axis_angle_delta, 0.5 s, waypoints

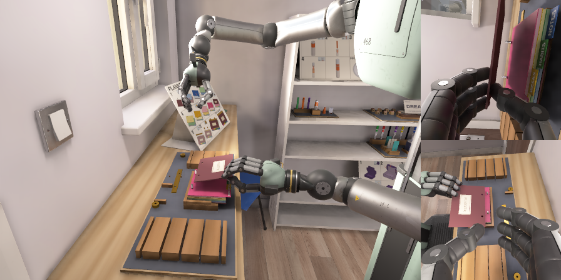R 581 -151 250, 1 71 -70, 100 0 1, 16, tips 0 -17 144, 23 16 146, 0 16 147, -23 16 147. L 464 29 98, 97 -22 -5, -5 -2 -100, 0, tips 0 6 144, 23 -8 146, 0 -8 146, -23 -7 146. Base. Camera 473 642 455, 7 -92 -38, -100 -7 0

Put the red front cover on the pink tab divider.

right position: 0.0 0.0 0.0; rotation: -0.97 0.21 -0.08 0.1; gripper: 1.7; thumb: 0.0 -0.1 0.0; middle: 0.0 -0.1 0.0
left position: 0.1 1.9 -0.2; rotation: 0.98 -0.19 -0.04 0.2; thumb: 0.0 -2.8 -1.8; index: 0.0 1.5 -0.7; middle: 0.0 1.7 -0.9; ring: 0.0 1.7 -0.8
base: 0.0 0.0 0.0
